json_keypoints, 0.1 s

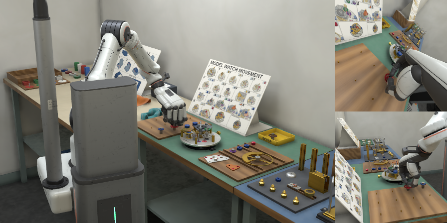R 386 -474 32, 0 0 -100, -89 -47 0, 0, tips 24 51 155, 26 77 157, 9 62 105, -14 57 93, -30 55 84. Base. Camera -1591 372 872, 87 -36 -34, -38 -92 0
{"arm": {"points": [386.5, -473.7, 152.3, 394.9, -469.2, 32.3, 377.2, -478.5, 32.4], "thumb": [24.0, 50.9, 154.7], "index": [26.1, 77.4, 156.7], "middle": [9.2, 61.5, 104.8], "ring": [-13.8, 57.1, 93.3], "little": [-30.0, 55.3, 84.3]}, "base": [0.0, 0.0, 0.000]}

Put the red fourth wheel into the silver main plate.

{"arm": {"points": [386.4, -473.9, 152.2, 394.9, -469.3, 32.1, 377.0, -478.7, 32.2], "thumb": [25.0, 56.5, 152.9], "index": [27.0, 73.6, 155.4], "middle": [9.2, 61.6, 100.7], "ring": [-13.8, 57.1, 89.2], "little": [-29.9, 56.2, 81.8]}, "base": [0.1, 0.0, 0.000]}
